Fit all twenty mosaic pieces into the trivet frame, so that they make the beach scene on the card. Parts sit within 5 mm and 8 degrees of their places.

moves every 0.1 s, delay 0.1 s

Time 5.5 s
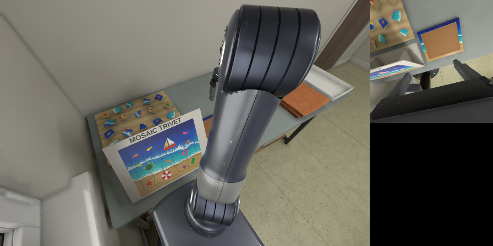C553 R544618375500600499588500547110e528530298 E471553

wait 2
R497495501500500500460
R492492502501500500460
R480498506502499501460
R467507511503499502460
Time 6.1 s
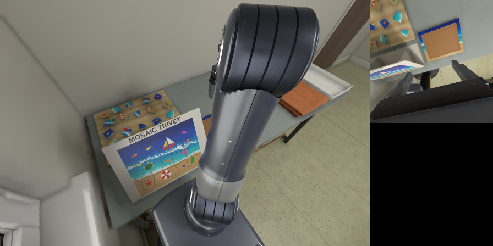C553 R542617375500600500588500548102e527530297 E471553

R454514516503499502461
R446517518504498503500
R442520519505498503500
R441521518505498503500
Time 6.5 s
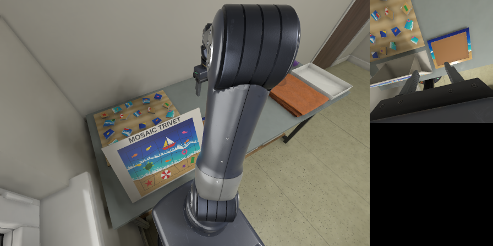C553 R523622382497600505587500550062e523531301 E471553

R440522517505498504500
R441522516505498504500
R441522516505498504500
R441522516506498504500
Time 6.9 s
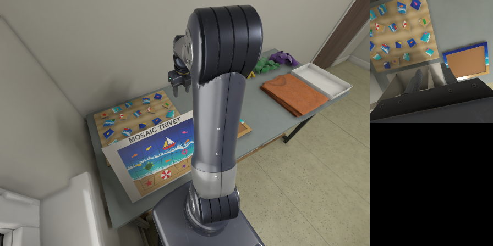C553 R497632390493599511585500552050e516534310 E471553

R441523515505498504500
R440523514505498504500
R440524514505499504500
R440525513505499504500
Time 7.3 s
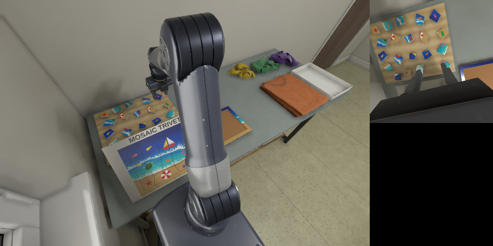C553 R471642397488598518584500555050e505540319 E471553

R440526513505498504500
R439526512506498504500
R439526511506498504500
R440526511505498504500
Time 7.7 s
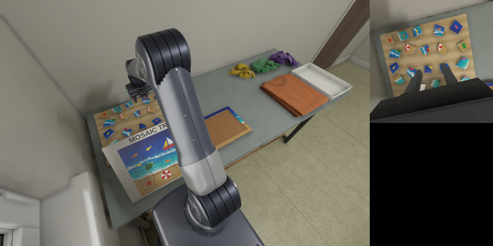C553 R444654402483595525583500556050e491551328 E471553

R440526511505498504500
R441526509505498504500
R440527508505498504500
R439528508505498504500
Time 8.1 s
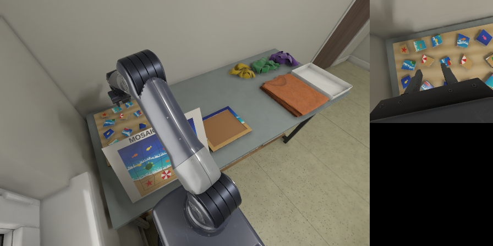C553 R418665407477592531581500559050e476566334 E471553

R440529508505498504500
R443528507505498504500
R450525506504498503500
R460522504504499503500
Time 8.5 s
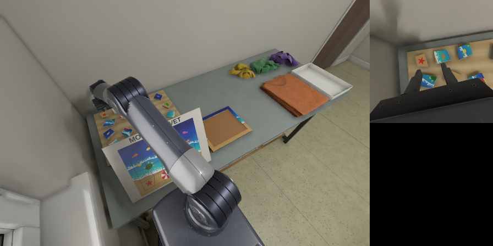C553 R391678410472589536579500561050e462589336 E471553

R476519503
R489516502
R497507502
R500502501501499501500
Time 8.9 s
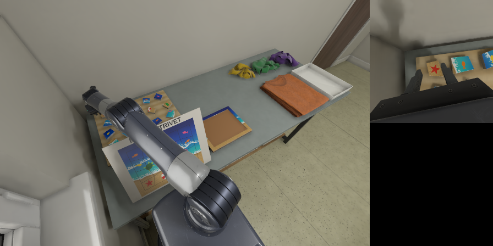C553 R379687412470587538579500562050e456607336 E471553

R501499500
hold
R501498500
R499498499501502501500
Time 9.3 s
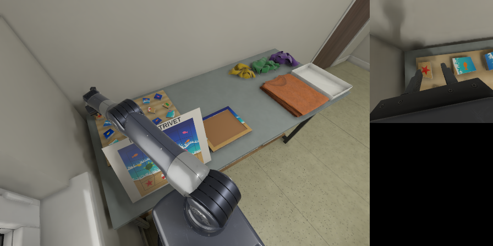C553 R379688412469587539578500562050e456608336 E471553

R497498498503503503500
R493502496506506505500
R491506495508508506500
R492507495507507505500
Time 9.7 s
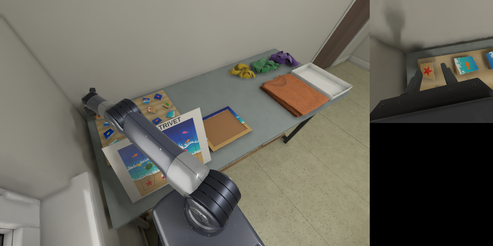C553 R377688412468585543580500560050e455606334 E471553

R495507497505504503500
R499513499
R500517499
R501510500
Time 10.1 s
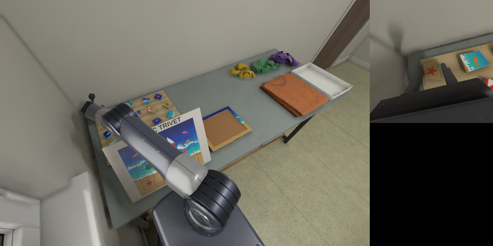C553 R374693410467578553585500552050e452609332 E471553

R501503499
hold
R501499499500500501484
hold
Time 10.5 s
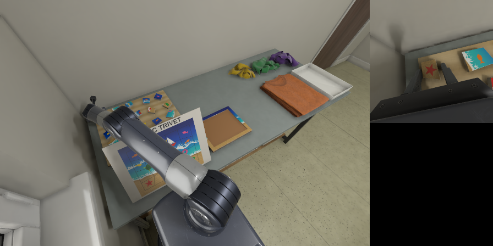C553 R374696410467578553585500552050e452612332 E471553

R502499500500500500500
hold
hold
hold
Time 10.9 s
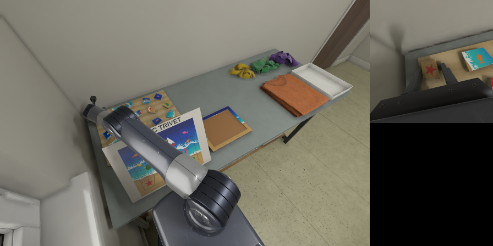C553 R374696410467578553585500552045e452611332 E471553

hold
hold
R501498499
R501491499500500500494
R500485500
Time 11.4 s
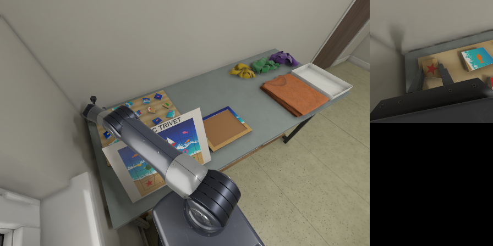C553 R374696410467578553585500552039e452611332 E471553

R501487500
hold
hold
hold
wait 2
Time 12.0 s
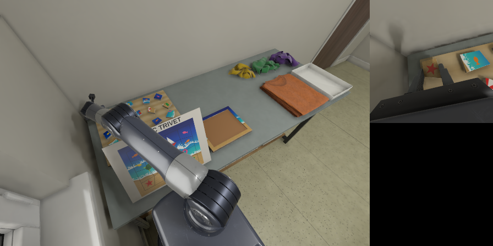C553 R374692410467578553585500552039e452608332 E471553

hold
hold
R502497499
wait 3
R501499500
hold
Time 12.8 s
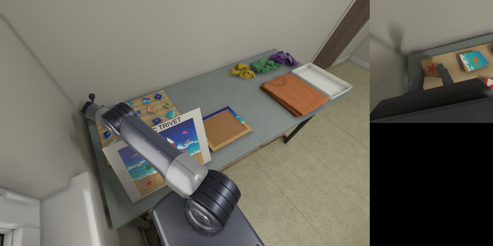C553 R374692410467578553585500552039e452607332 E471553

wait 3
R504495501
R510492504500499500500
R522493512500497500500
R535495519500496500500
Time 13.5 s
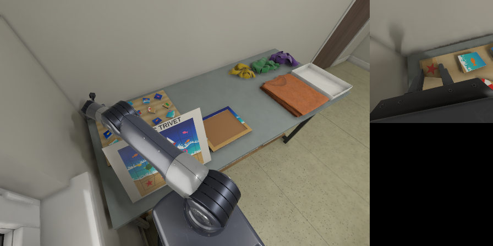C553 R376690411467578553585500553039e453605333 E471553

R548495524500495501500
R558495528500493500500
R563496527500493500500
R565497525500493500500
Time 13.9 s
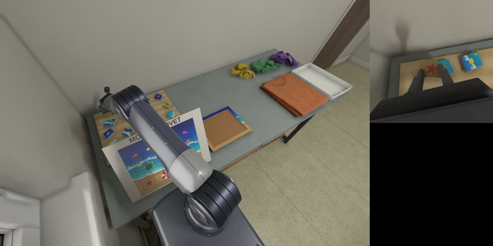C553 R395689421462578550580500560039e464594340 E471553

R566497522500492499500
R566498519500492499500
R568497515500492500500
R567498511500493500500
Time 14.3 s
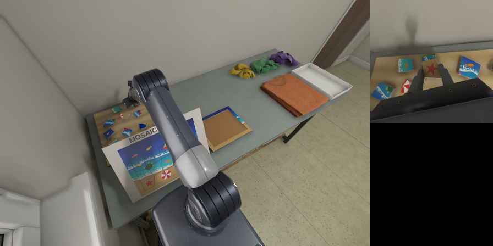C553 R420688430458578546574500567039e480586349 E471553

R569498507500492500500
R569499503500492500500
R569499498500492500500
R567499493500492499500
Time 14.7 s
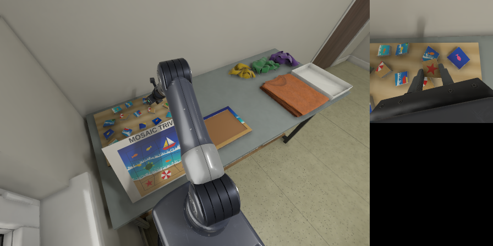C553 R453687434452578540565501576039e499580355 E471553

R567499488500492499500
R566500484500492500500
R565500479500493500500
R563501475500493499500
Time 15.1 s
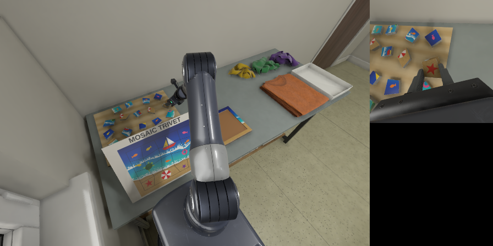C553 R483687429447578535555500583039e517576356 E471553

R560500471500492499500
R561501466499492500500
R559501463499493500500
R555502460500492500500
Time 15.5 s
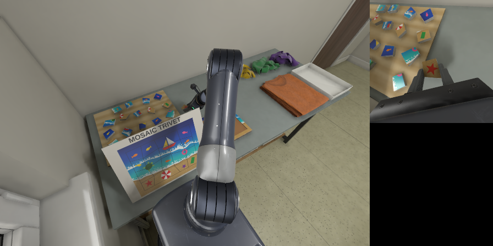C553 R510688417444578529546500589039e535572353 E471553

R553502457500492500500
R552502454499492499500
R549502453499492499500
R546503452499492500500
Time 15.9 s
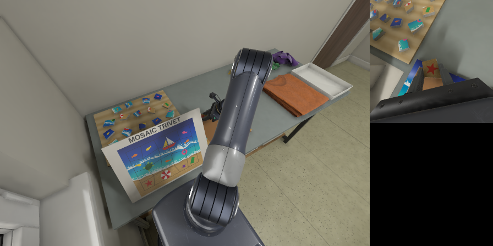C553 R533688399441578522536500593039e552570347 E471553

R538503458499494500500
R531504464500495499500
R519506477500496499500
R509507488
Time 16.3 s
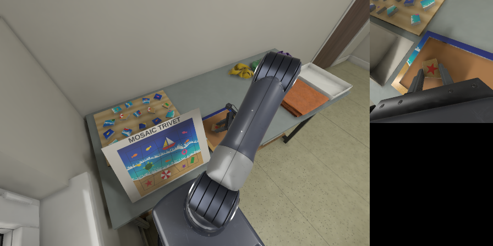C553 R550690380439578517527500596039e565569339 E471553

hold
R500501499
hold
hold
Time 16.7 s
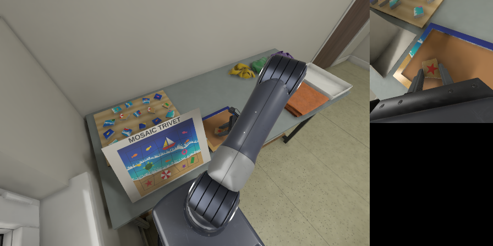C553 R552692377439578516525500597039e567570339 E471553

hold
hold
R498500500
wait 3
R499504500
R498508500
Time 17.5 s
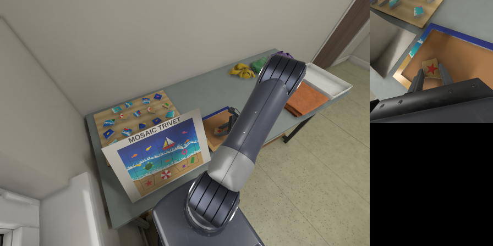C553 R552692378439578516525500597039e567570339 E471553

R498508499
R499505499
R500502499
hold
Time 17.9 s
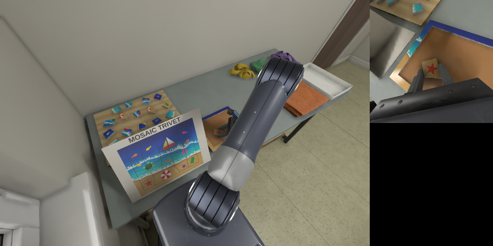C553 R552695377439578516525500597039e568572340 E471553

R500500500
hold
R499500499500499500515
R500500499500500500504
R500499500
hold
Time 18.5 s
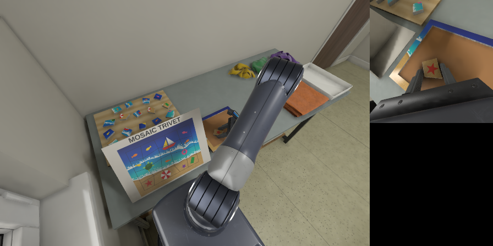C553 R552695377439578515524500597046e568573340 E471553

R499498499
R499492499
R500486500500500499507
R500488500499499498500
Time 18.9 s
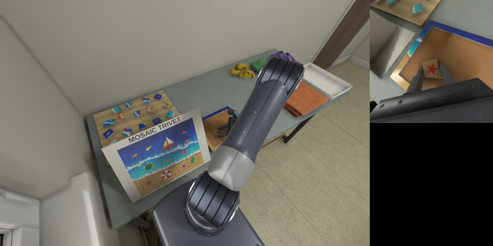C553 R552694377439578516525500597043e567571340 E471553

R499494500499500496500
R499497500498500489500
R500496499495500480500
R499496499493500473500
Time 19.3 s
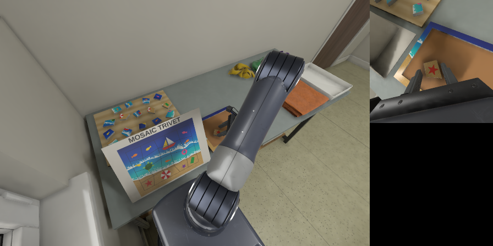C553 R552691378446583514525500597050e563566338 E471553

R499496500492499469500
R499496500493499471500
R500496501495500476500
R500498501497500485500
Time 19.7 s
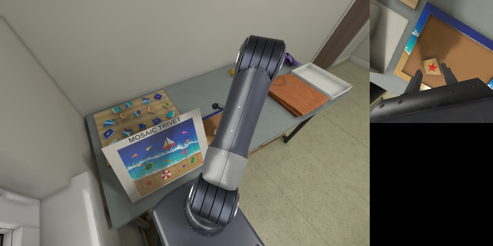C553 R552689377485599503524501597050e546557339 E471553

R500500500498500493500
R500501500499500497500
hold
hold
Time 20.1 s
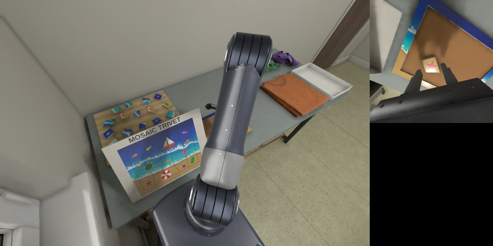C553 R552689378500600499524500597050e541556340 E471553

hold
hold
hold
R500500498
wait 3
R500506499500501500500
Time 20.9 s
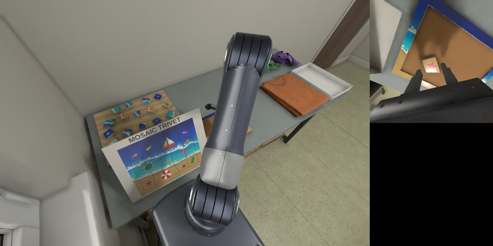C553 R552689378500600499524500597050e541556340 E471553

R500513499
R499515499
R499512499
R500507499
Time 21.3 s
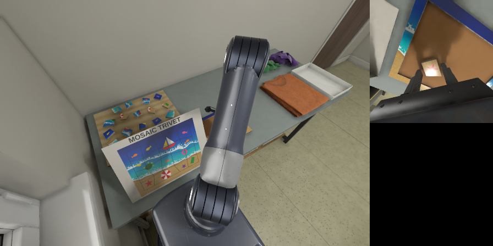C553 R551694377500600499525501597050e541559342 E471553

hold
hold
R500499500500501500484
hold
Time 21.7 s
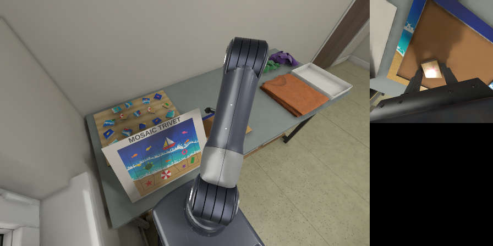C553 R552696377500600499525501597050e542561343 E471553

hold
hold
R500498499
R500492499500500500494
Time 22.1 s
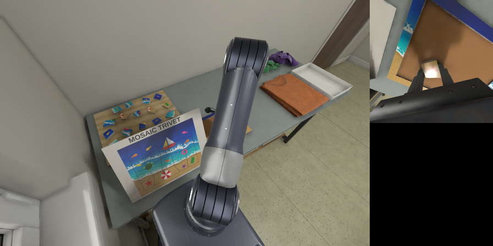C553 R552695377500600499526501597039e542561343 E471553

R500486499
R500489499
hold
hold
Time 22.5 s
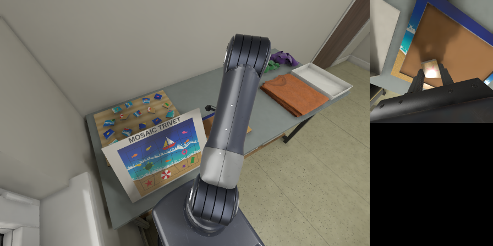C553 R552691377500600499526501597038e541558341 E471553

R499492497500496500500
R497486493500489500500
R494488485500476500500
R492494478500464500500
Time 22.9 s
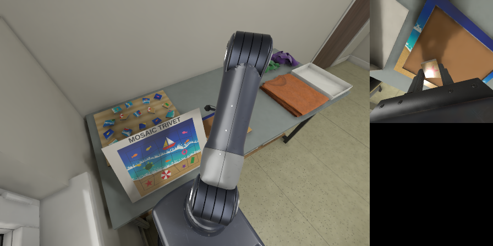C553 R551688375500600499514501599038e540555339 E471553

R490498474500458500500
R490502475500460500500
R493509481500471500500
R497513490500485500500
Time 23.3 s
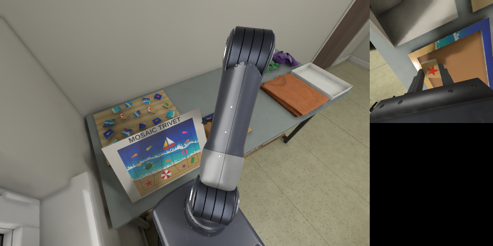C553 R547688365500600500457500590038e539551335 E471553

R499509496500494500500
hold
hold
hold
hold
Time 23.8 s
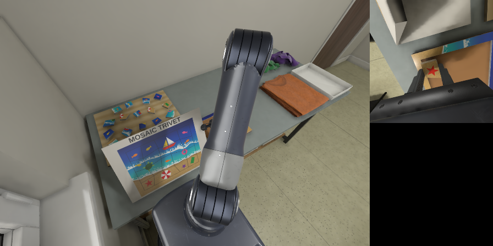C553 R546691363500600500449500586038e539553337 E471553

hold
R500499501
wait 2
R500500499
hold
R500502499
R500505499
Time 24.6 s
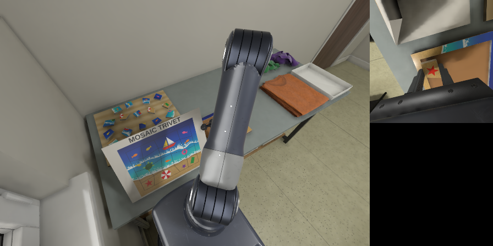C553 R546691363500600500449500586038e539553337 E471553

R500507499
R500507499
R499506498
R499503497
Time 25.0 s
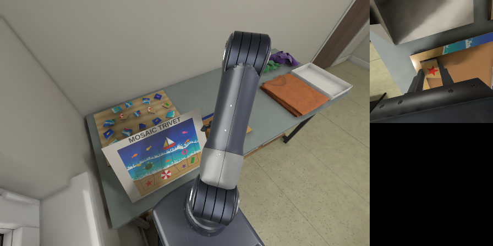C553 R546694363500600500449500586038e539555339 E471553

R499502497
hold
R500501499
hold
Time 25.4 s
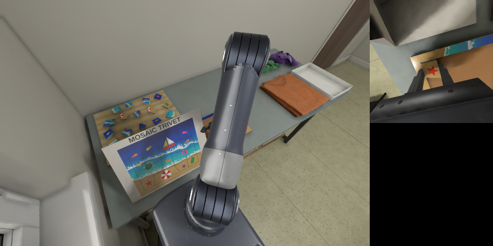C553 R546695362500600500449500586038e540556340 E471553

hold
R500500500500500500514
R500500500500500500504
hold
R500500499
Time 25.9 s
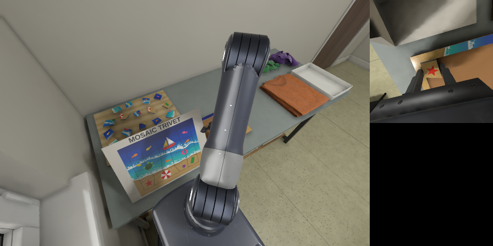C553 R546696363500600500449500586045e540556340 E471553

R500498499
R500492499
R500486500500500500513
R499486503500502500500
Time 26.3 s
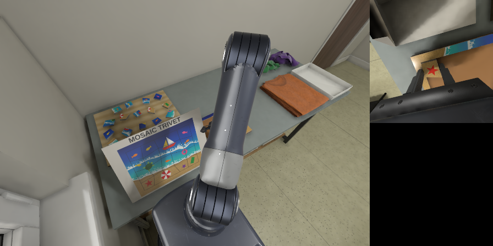C553 R546694362500600500449501586042e539555339 E471553

R498489509500505500500
R496493523500513500500
R493495538500522499500
R488496551501529499500
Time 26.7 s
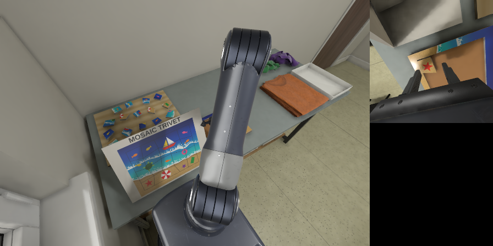C553 R545689368500600500458500591055e537553337 E471553

R484496559501534499500
R480497564500538500500
R477497564500538500500
R473497561500538499500
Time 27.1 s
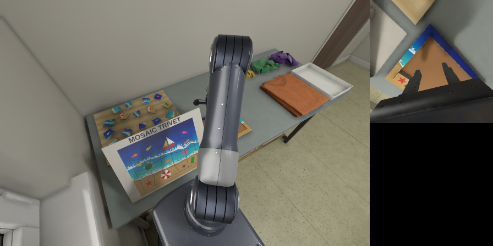C553 R539688393502600499507501600055e531560345 E471553

R468498558501538499500
R461498556501539499500
R457497550500538500500
R450498542500538500500
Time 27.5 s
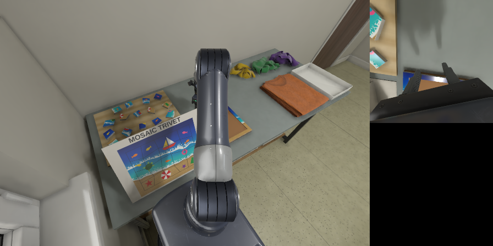C553 R527687416503600497555501584055e523575356 E471553

R444498534501538500500
R439498524501537500500
R437498515500537500500
R433499505500538500500
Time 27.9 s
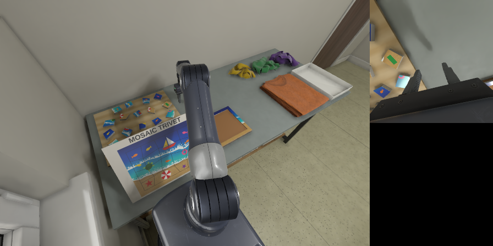C553 R501686434502600495594500534055e510591362 E471553

R434499497500538501500
R432499490500539501500
R435500485499539501500
R435500480499539501500
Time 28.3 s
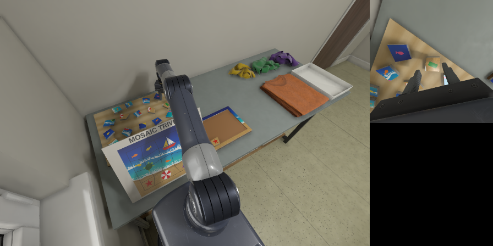C553 R472686434499600494597500477055e496602361 E471553

R437500477500538501500
R437500474500538501500
R438500472500539502500
R439501470500539502500
